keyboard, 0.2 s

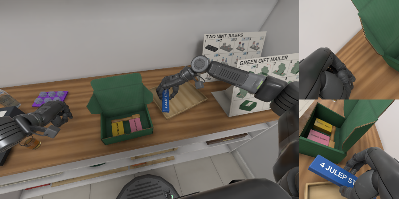R 85 473 410, -12 99 -5, -99 -11 6, 27, tips 15 25 124, 24 67 125, 5 67 125, -10 43 56, -22 42 51. L -330 444 273, 1 97 26, -5 26 -96, 0, tips 21 -44 80, 18 -48 124, 6 -44 74, -10 -40 66, -22 -39 60. Base. Head -12 48. Camera 1383, 1 77 64, 100 -1 0

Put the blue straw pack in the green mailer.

R> d2 r2 s13 e8 j1 x15
